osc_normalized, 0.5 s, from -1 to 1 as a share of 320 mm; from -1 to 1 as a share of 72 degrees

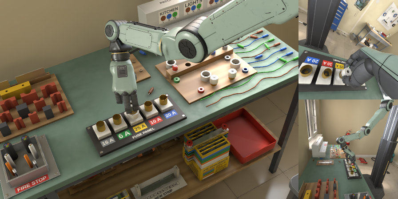R 522 240 91, 0 0 -100, -91 41 0, 26, tips 19 33 148, 31 78 150, 8 78 150, -13 52 68. Base. Camera -283 536 975, 64 -29 -71, -47 -88 -6

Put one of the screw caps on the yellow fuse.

[0.000, 0.000, -0.007, -0.001, -0.001, -0.461, 0.81, 0.000, 0.000, 0.000, 0.000, 0.000, 0.000, 0.000, 0.000, 0.000, 0.000, 0.000, 0.000, 0.000, 0.000, 0.000]
